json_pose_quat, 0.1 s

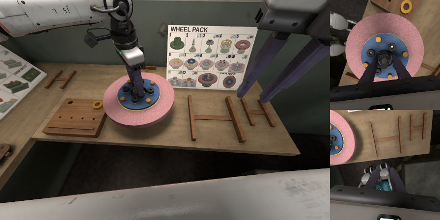R 300 -210 303, 0 0 -100, -42 -91 0, 35. L 503 70 152, -1 0 -100, 89 45 -1, 52. Base. Head -5 54. Camera 143 -7 483, 58 -6 -81, -9 -100 0
{"right": {"position": [0.300, -0.210, 0.303], "rotation": [0.000, 0.977, -0.213, 0.001], "gripper": 0.035}, "left": {"position": [0.503, 0.070, 0.152], "rotation": [0.003, -0.525, -0.851, 0.002], "gripper": 0.052}, "base": [0.000, 0.000, 0.000], "head": [-0.095, 0.943]}

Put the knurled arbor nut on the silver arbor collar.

{"right": {"position": [0.300, -0.211, 0.303]}, "left": {"position": [0.505, 0.090, 0.177], "rotation": [0.003, -0.521, -0.854, 0.002], "gripper": 0.060}, "head": [-0.096, 0.943]}
